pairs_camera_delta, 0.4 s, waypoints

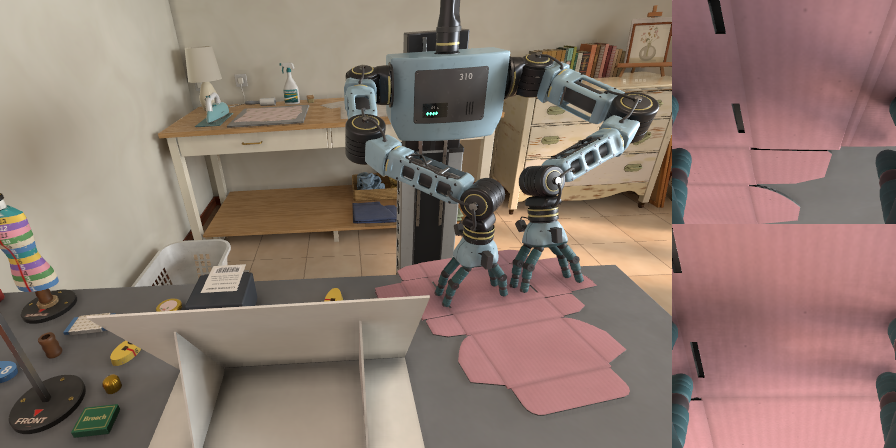R 296 146 858, 7 88 47, 98 -14 13, 112, tips 19 -66 131, 19 66 131, -19 66 131, -19 -66 131. L 469 124 876, 12 98 14, 98 -14 14, 112, tips 19 66 131, 19 -66 131, -19 -66 131, -19 66 131. Base. Camera 1332, -6 -88 -47

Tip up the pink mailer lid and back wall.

R: position x=-5 y=+0 z=+23 rotation rx=+0.3 ry=+5.0 rz=+2.6 thumb thumb_x=+0 thumb_y=+0 thumb_z=+0 index index_x=+0 index_y=+0 index_z=+0 middle middle_x=+0 middle_y=+0 middle_z=+0 ring ring_x=+0 ring_y=+0 ring_z=+0 | L: position x=-4 y=+3 z=+6 rotation rx=+0.4 ry=+5.2 rz=+2.5 thumb thumb_x=+0 thumb_y=+0 thumb_z=+0 index index_x=+0 index_y=+0 index_z=+0 middle middle_x=+0 middle_y=+0 middle_z=+0 ring ring_x=+0 ring_y=+0 ring_z=+0
